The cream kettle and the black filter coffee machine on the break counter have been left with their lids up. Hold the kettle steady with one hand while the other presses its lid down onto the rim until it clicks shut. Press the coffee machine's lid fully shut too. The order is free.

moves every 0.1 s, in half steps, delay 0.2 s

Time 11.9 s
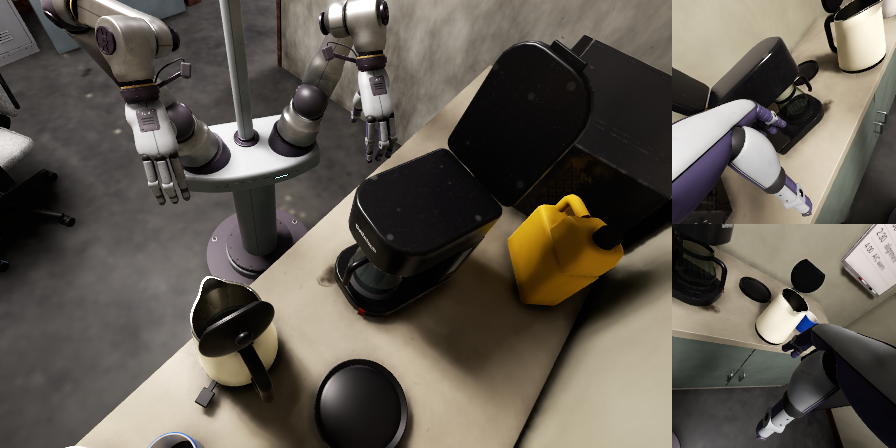C556 R432662382499600500534501406105t516488636i528615637m506616638r482616634 L532661419500600500466500594105t517512636i528385637m505384638r482384634

hold
Rt500498500i500503499m500501500
Rt500491496i501512494m500507496r500503498
Rt498482490i502519488m500512492r499512493
Rt500477485i503525480m500520485r498521485
Rt500480484i502517484m500519484r498522483
Rt502488489i501511489r498518484
Rt500495494i501504495m500510491
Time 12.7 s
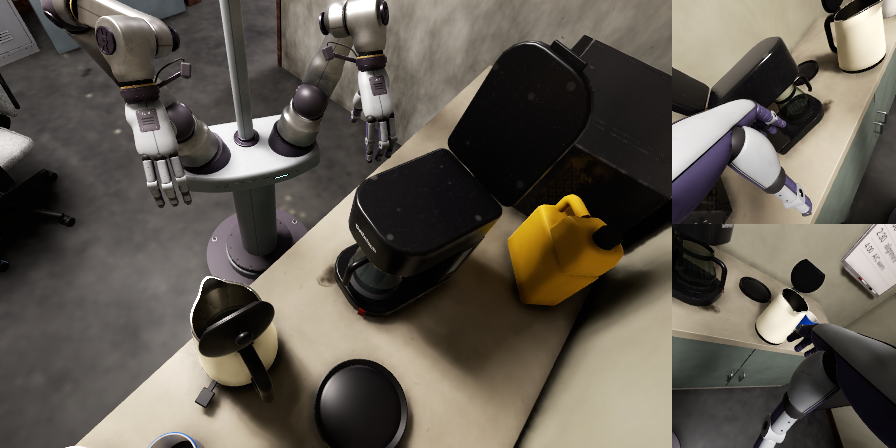C556 R432662382500600500534501406105t516464622i531640619m506635624r480635621 L532661419500600500466500594105t517512636i528385637m505384638r482384634

hold
Rt500499499r500502498 Li500501500r500501500
L510490498496496500500t500494501i499506501m500506500r501506500
L522472495488488501500t500489501i499511501m500512500r501512500
L535456497481480502500t500491501i499512500m500512500r501512500
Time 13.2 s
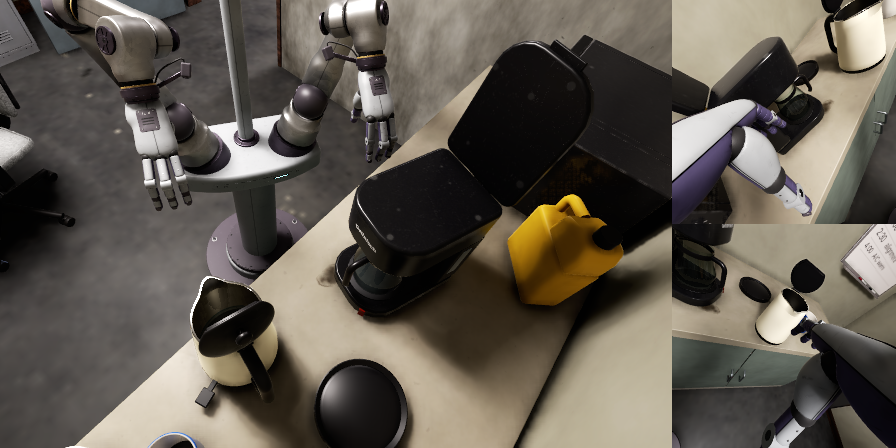C556 R432662382500600500534501406105t517459616i532644614m506645615r479646611 L533660419500600499465501594105t517511636i528387638m506385638r483386634

L545446500477476502500i500504500m500505500r500505500
L550440502474474503500t500496500i500503500m500504500r500504500
L547440505474472503500t500495501i500502501m500502500
L547440510474472503500t500481501i499511501m500506500
L546442511472472502500t500499500i500500499m500501500
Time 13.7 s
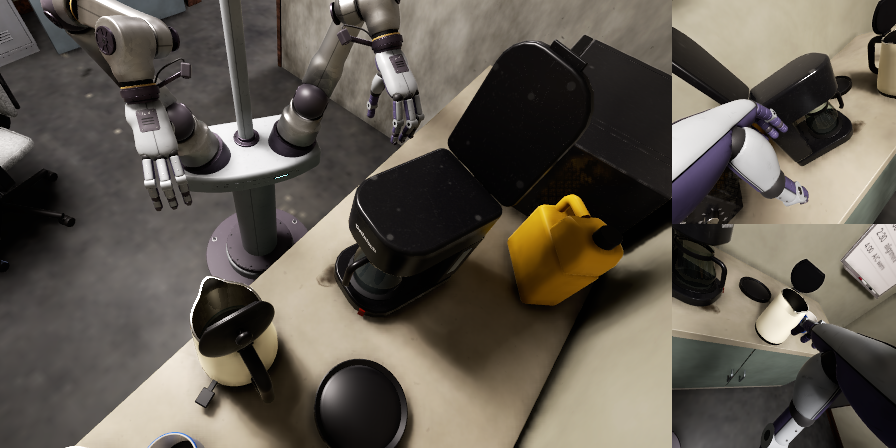C556 R432662382500600500534501406105t517459616i532644614m505645615r479646611 L545646418500598478445518581085t517500637i527398638m505397638r484397634

L543444512472472502500t500487500i500506500m500505500
L540444513474472503500t500508499i500496499m500499500
L539446512474472503500
L539448512472472502500m500497500
L536450509475472501500i500498500
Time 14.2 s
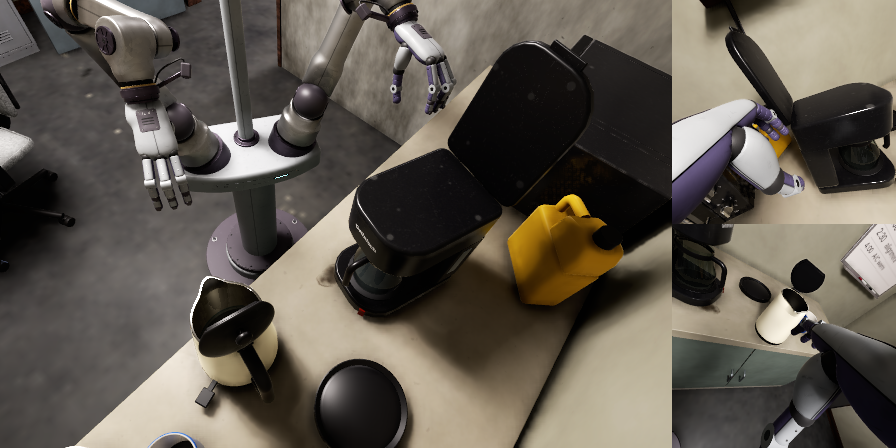C556 R432662382500600500534501406105t517459616i532644614m505645615r479646611 L555632420505590457427533560073t517492638i527402638m505401638r484398634

L537450507474470503500
L536452500472470502500
L535452497472472502500
L534452490474472503500
L533454483474472503500
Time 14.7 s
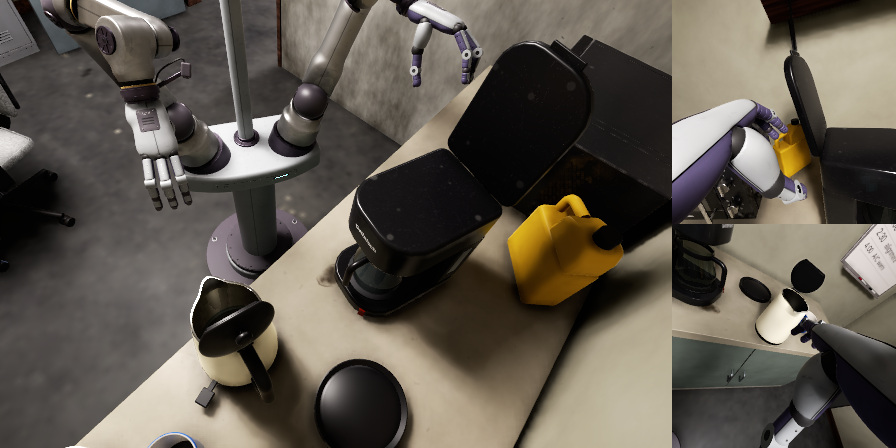C556 R432662382500600500534501406105t517459616i532644614m506645615r479646611 L567616421519576438413542525082t517498637i527399638m505399638r484398634

L533456474473472500500
L532456467473472500500
L529460463475474501500
L525468463479478503500
L515478474486486502500
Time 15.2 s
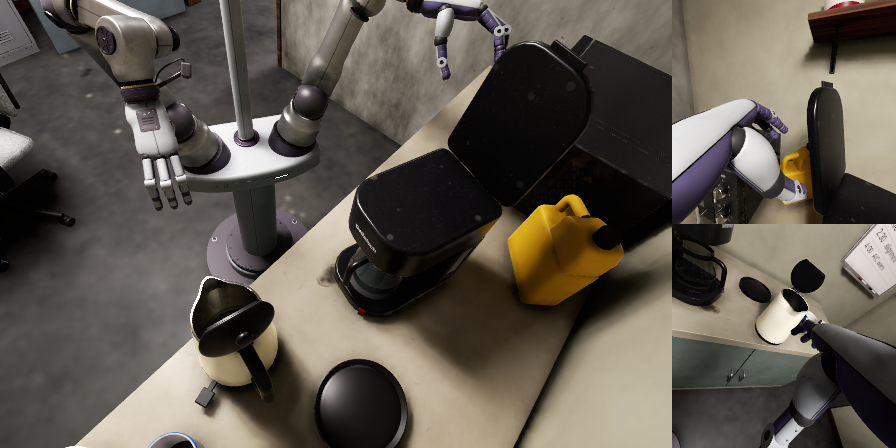C556 R432662382499600500534501406105t517459616i532644614m505645615r479646611 L576603414535560428410543492082t517498637i527399638m506399638r484398634

L506490487
L503498499498498499500
hold
Lt500502500i500499500m500499500r500499500
L504496493497496501500t500503500i500498500m500498500r500498500
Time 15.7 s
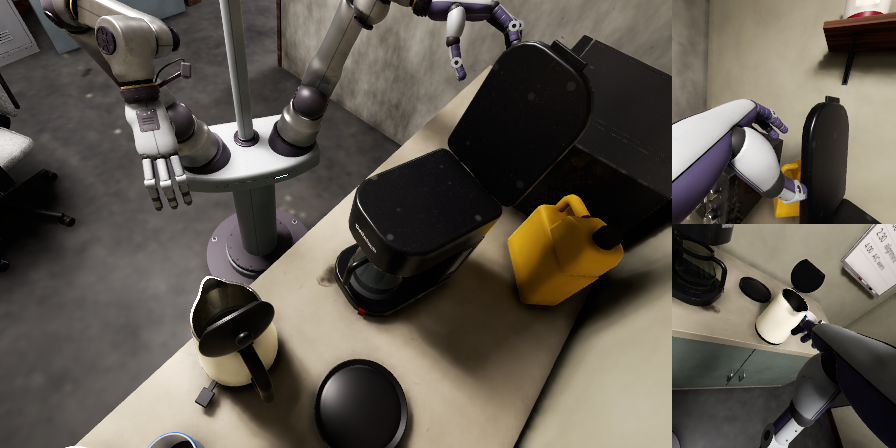C556 R432662382500600500534501406105t517459616i532644614m505645615r479646611 L579600410539556427410541483082t517498637i527399638m505399638r484398634

L511490481491490505500
L521484461487484509500
L528480443484480510500t500501500m500501500r500501500
L518486440490484506500t500498500i500501500m500501500r500501500
L503494453498494499500t500491501i500505501m500503500r500504500
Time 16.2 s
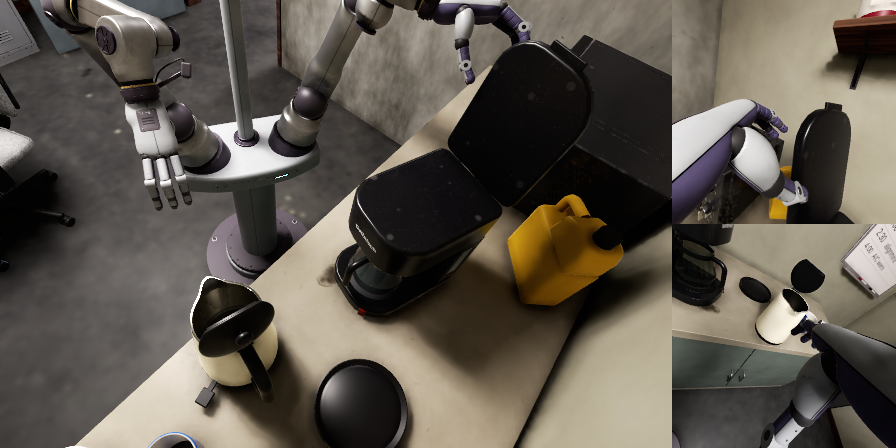C556 R432662382499600500534500406105t517459616i532644614m506645615r479646611 L583597403544552426411534471087t517501637i527397638m506397638r484397634

L475494461505502489500t500496500i500504500m500503500
L444492455511506481500t500498500i500503500m500503500r500503500
L417494446515508478500t500500499i500502499m500505500r500505500
L411498445518508478500t500498500i500497500m500505500
L408504442518508478500t500497500m500505500r500505500
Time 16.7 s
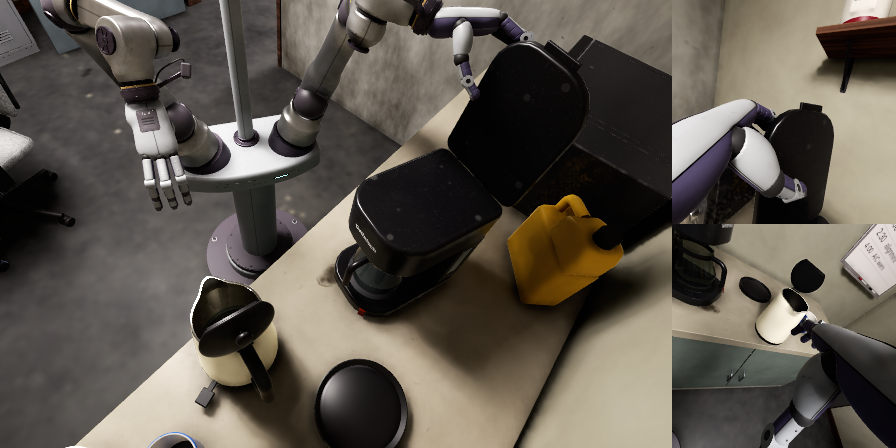C556 R432662382499600500534501406105t517459616i532644614m505645615r479646611 L574595390548551429414544474078t517496637i527402638m505401638r484401634

L415510442517508479500t500496500m500505500r500505500
L414522440517508479500t500491500m500505500r500505500
L417532442514508480500t500497500i500499500m500505500r500505500
L421544443514508480500i500499500m500505500r500505500
L429554445516508481500t500501500m500501500r500499500
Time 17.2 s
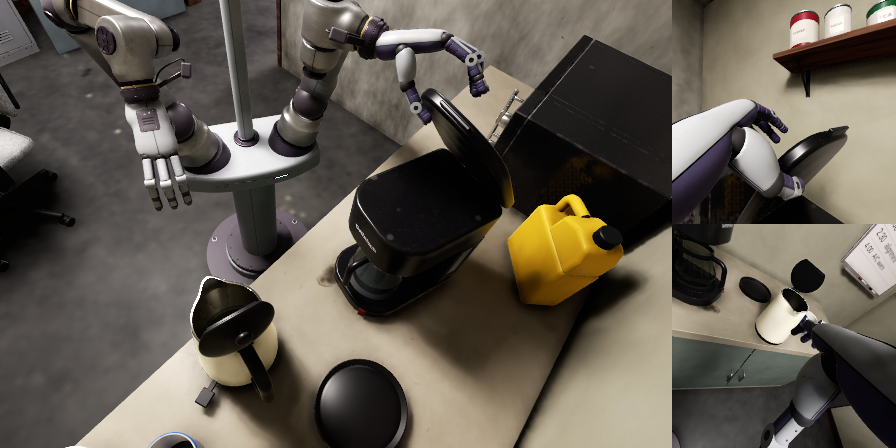C556 R432662382499600500534501406105t517459616i532644614m506645615r479646611 L552598376554552434423562487070t517490637i527398638m506408638r485408634

L435566450515508483500t500489499i500506500m500502499
L442578456515508483500t501473496i499515500m500506498
L457576465513508482500t503460491i498523500m500511497
L469570476512506486500t503468491i499519499m500510498
L484548488509504491500t503474490i498521495m500517497r500502500
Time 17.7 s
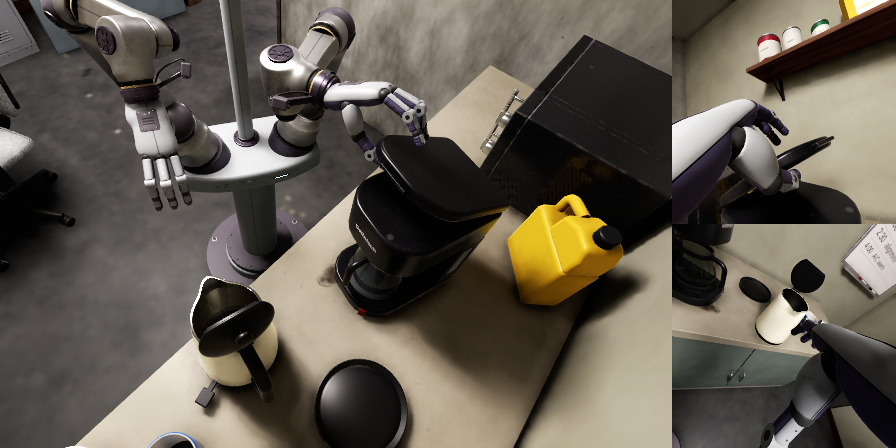C556 R432662382499600500534501406105t517459616i532644614m505645615r479646611 L534617362559551437436577502036t517467634i526411639m505417636r485408634

Lt498528505i500499499m500497502r501507500
Lt499532505i500497500m500495502
L500500500t499533504i501493501m500493502
Lt499519501i500497501m500497501
hold
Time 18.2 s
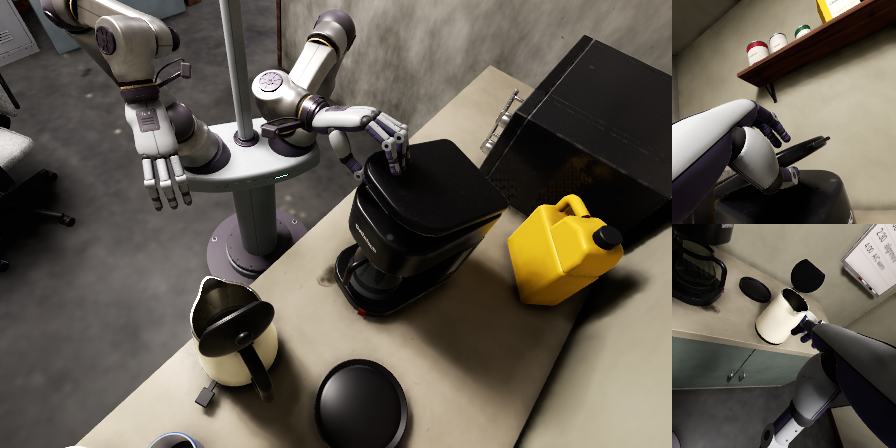C556 R432662382500600500534501406105t517459616i532644614m505645615r479646611 L532623360560550438440580506048t517482637i525418638m505417638r485414634

Lt500501500
R498502490502500496500 L491506500t500496500
R492504467503502488500 L473524500t501493500
R487508440508504479500 L461540498t501491500
R483512416510504471500 L466540501t501491500
